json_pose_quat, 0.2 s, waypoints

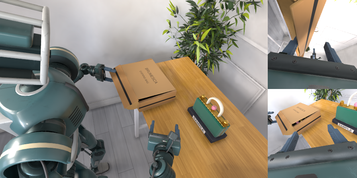R 463 -122 199, 38 87 -31, 92 -40 0, 86. L 298 331 111, 87 -49 -5, 7 2 100, 72. Base. Camera 285 -415 777, 12 67 -73, 98 -21 -2
{"right": {"position": [0.463, -0.122, 0.199], "rotation": [0.320, -0.678, -0.442, -0.491], "gripper": 0.086}, "left": {"position": [0.298, 0.331, 0.111], "rotation": [0.603, 0.617, 0.381, 0.333], "gripper": 0.072}, "base": [0.000, 0.000, 0.000]}

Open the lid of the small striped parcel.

{"left": {"position": [0.300, 0.332, 0.124], "rotation": [0.604, 0.616, 0.382, 0.333], "gripper": 0.037}}
